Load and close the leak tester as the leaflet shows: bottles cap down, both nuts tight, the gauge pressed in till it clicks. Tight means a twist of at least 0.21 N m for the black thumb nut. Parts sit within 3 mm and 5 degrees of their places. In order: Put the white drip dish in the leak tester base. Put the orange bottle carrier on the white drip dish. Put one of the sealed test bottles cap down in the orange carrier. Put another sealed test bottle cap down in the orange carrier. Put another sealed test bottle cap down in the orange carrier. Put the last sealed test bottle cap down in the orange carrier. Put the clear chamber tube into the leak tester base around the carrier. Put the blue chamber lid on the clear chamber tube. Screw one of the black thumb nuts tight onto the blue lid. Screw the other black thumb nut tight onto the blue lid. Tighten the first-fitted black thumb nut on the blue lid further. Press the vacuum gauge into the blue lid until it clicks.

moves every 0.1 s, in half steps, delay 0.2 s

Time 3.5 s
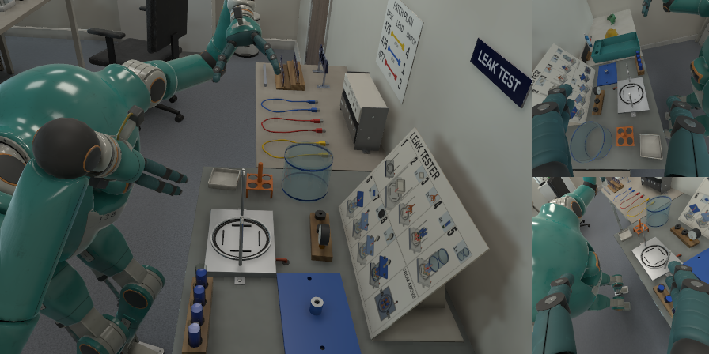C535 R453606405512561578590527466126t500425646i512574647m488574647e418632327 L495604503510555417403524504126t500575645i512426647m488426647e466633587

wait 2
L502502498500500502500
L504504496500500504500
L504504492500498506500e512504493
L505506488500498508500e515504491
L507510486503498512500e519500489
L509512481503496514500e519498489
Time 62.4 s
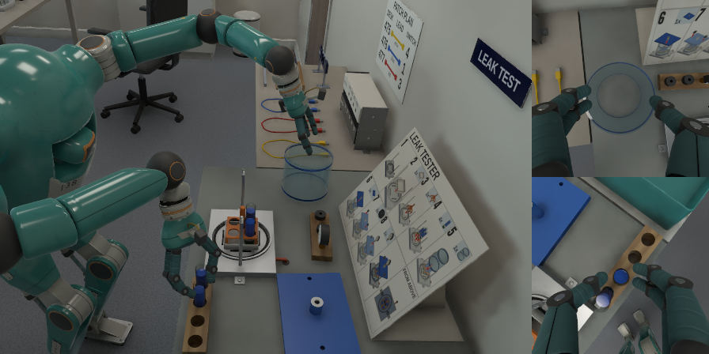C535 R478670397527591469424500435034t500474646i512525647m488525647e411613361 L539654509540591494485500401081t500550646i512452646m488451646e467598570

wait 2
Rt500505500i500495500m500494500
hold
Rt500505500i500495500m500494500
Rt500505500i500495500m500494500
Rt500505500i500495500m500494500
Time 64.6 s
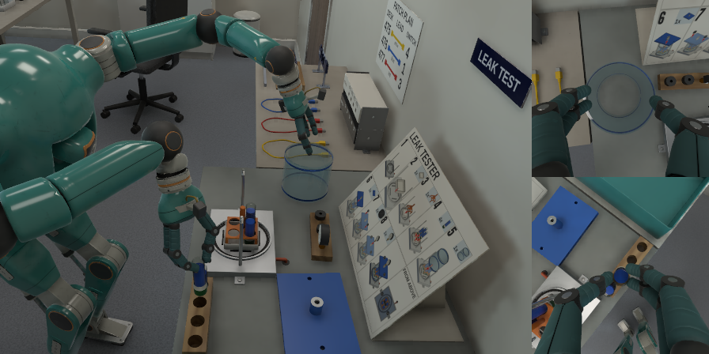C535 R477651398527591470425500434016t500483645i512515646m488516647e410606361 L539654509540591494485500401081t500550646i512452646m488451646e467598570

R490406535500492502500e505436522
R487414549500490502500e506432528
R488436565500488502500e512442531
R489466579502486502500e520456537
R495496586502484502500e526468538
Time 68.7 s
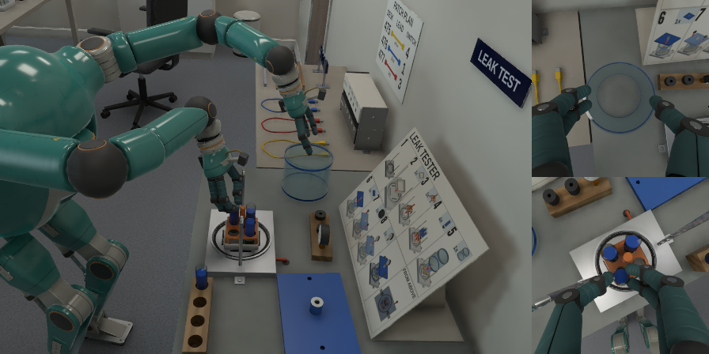C535 R491665455534593485459500409015t500483645i512515646m488516647e439605397 L539654509540591494485500401081t500550646i512452646m488451646e467599570

R500500500
hold
hold
hold
hold
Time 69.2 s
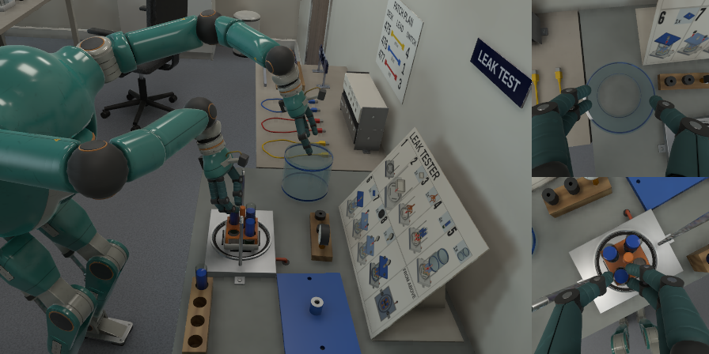C535 R491666455534593485459500409015t500483645i512515646m488516647e439605397 L539654509540591494485500401081t500550646i512452646m488451646e467599570

hold
R498500498
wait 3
Rt500506498i500496499m500494498
Rt500501500i500499500m500499500
Rt500498500i500502500m500501500
Rt500497500i500503500m500503500
Rt500497500i500504500m500504500
hold
hold
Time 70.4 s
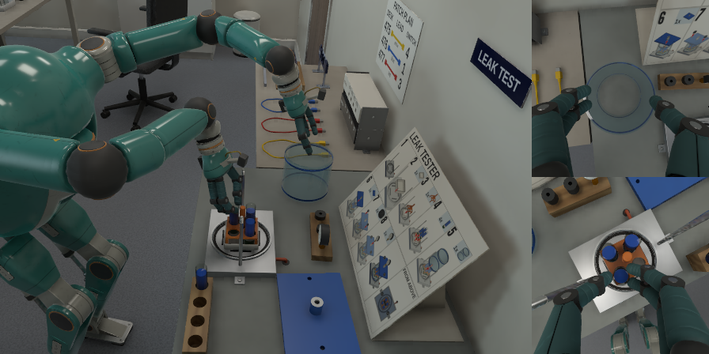C535 R491666455534593485459500409019t500481646i512516647m488517647e439605397 L539654509540591494485500401081t500550646i512452646m488451646e467599570

hold
R500488500
R500464500m500500499
R497450490500500498500
R492452474500498498500
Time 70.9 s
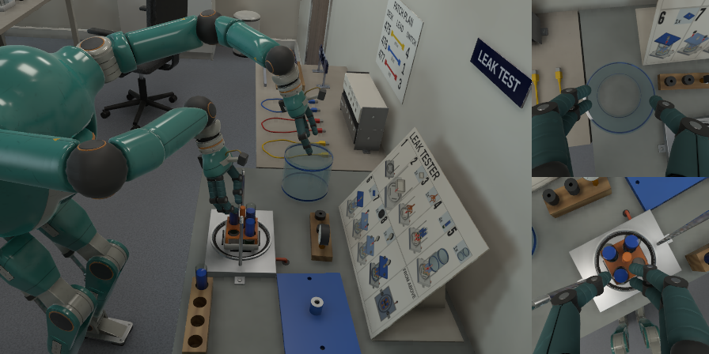C535 R491665455534593485459500409025t500479646i512520647m488521647e439605397 L539654509540591494485500401081t500550646i512452646m488451646e467599570

R483466451500494498500
R477480423500492496500
R470496406500490494500i500501500
R468508402500488494500
R468512400498488498500
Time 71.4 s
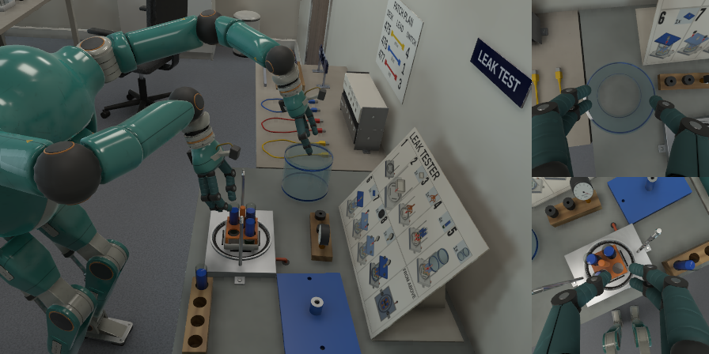C535 R487654441537592486463501407024t500479646i512520647m488520646e432599386 L539654509540591494485500401081t500550646i512452646m488451646e467599570

R468514400498488502500e421502423
R470514408498490502500e424498436
R475514421498492502500e435500452
R483512443e452502467
R492504468500498502500
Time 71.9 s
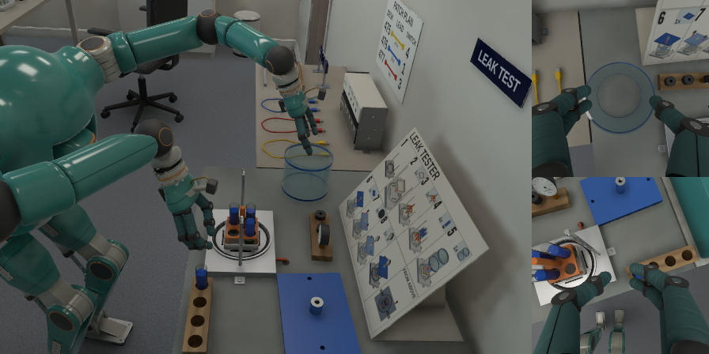C535 R479658415540591489473500404025t500479646i512521647m488520646e412600364 L539654509540591494485500401081t500550646i512452646m488451646e467599570

R495504486
R500500492
R500500496
hold
hold
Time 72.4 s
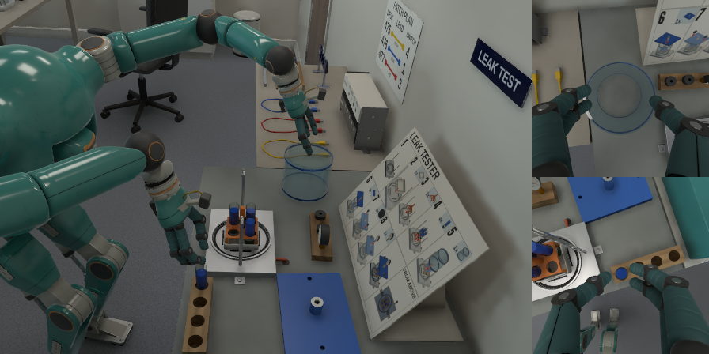C535 R477659408539591490475500403025t500479646i512521647m488520646e404601359 L539654509540591494485500401081t500550646i512452646m488451646e467599570

hold
R502520500500498500500t500495500i500504500m500505500
R502538498
R502542498
R500534500
R498524500
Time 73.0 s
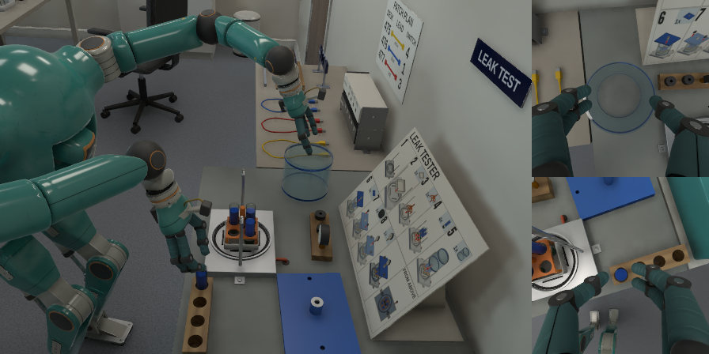C535 R477664408539591490476500403032t500475646i512524647m488524646e404602358 L539654509540591494485500401081t500550646i512452646m488451646e467599570

R500516500
R500510500
R500508500
hold
hold
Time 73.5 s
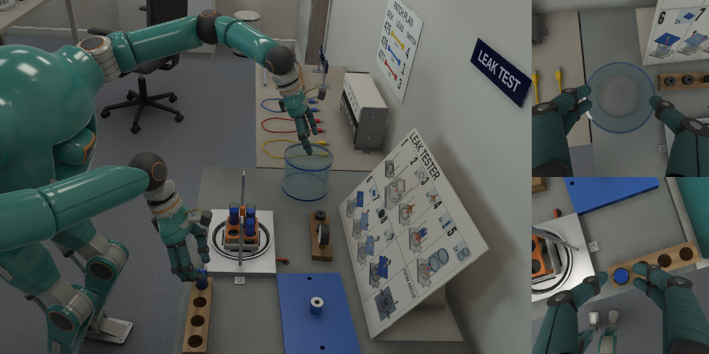C535 R477670408539591490476500403034t500474646i512525647m488525646e405605358 L539654509540591494485500401081t500550646i512452646m488451646e467599570

hold
Rt500506500i500495500m500495500
hold
Rt500506500i500495500
Rt500506500i500495500m500495500
Rt500506500i500495500m500495500
